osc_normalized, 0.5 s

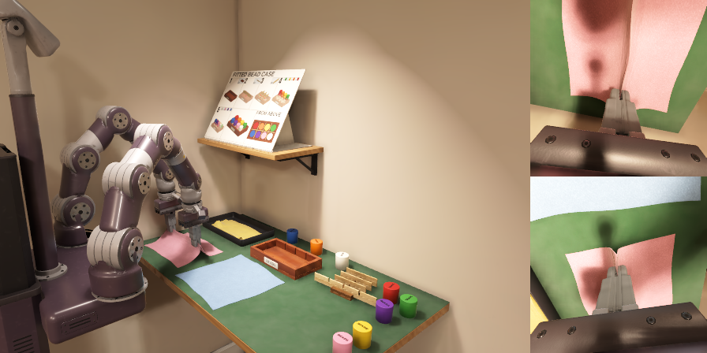R 412 56 56, 5 0 -100, -100 -1 -5, 2. L 408 236 56, 6 0 -100, -100 -1 -6, 2. Base. Camera -219 -1086 613, 62 75 -24, 77 -64 0

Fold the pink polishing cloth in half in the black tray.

[0.006, 0.004, 0.286, 0.000, -0.211, 0.014, 1.00, -0.006, 0.002, 0.286, 0.003, -0.223, -0.002, 0.99, 0.000, 0.000, 0.000]
